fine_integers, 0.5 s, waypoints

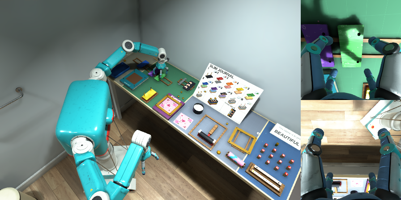R 352 -300 248, 1 -1 -100, 0 100 -1, 126, tips 0 -73 123, 72 0 123, 0 72 123, -72 0 123. L 514 562 54, -1 0 -100, 100 -6 -1, 93, tips 0 53 123, 54 0 123, 0 -54 124, -54 0 123. Base. Camera 379 -676 1194, 2 63 -77, 100 -4 -1
35199,-29993,24801,0,31340,-81,12610,0,-7257,12321,7237,0,12328,0,7238,12328,-7237,0,12328,51393,56220,5419,-22811,-21494,29,9336,0,5298,12311,5388,0,12348,0,-5378,12351,-5360,0,12337,0,0,0

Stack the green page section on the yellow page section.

35232,-29982,24792,0,31340,-82,12610,0,-7253,12323,7235,0,12329,0,7235,12329,-7235,0,12329,51518,56132,2432,-22619,-21688,40,7111,0,4198,12311,4287,0,12348,0,-4278,12351,-4260,0,12337,13,0,0
